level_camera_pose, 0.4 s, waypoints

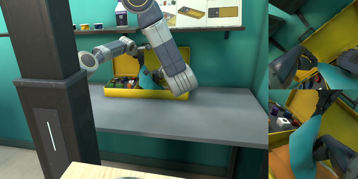R 106 439 1094, -4 94 35, -14 -35 93, 0, tips 15 44 122, 23 56 125, 6 52 123, -10 43 56, -22 42 51. L 24 313 1131, 14 92 37, -27 40 -88, 0, tips 14 -38 126, 23 -50 126, 8 -51 127, -10 -43 56, -22 -42 51. Base. Camera 480, -2 39 92, 100 6 0
R526610523496594535486465593000t500500500i500500500m500500500r500500500l500500500 L506578533514592537473540412000t500500500i500500500m500500500r500500500l500500500 B500500500

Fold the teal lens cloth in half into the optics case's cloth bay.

R528606522495594535488465593000t501509496i499494498m500498499 L506579531514592536474538411000t502478492i498510496m498510495
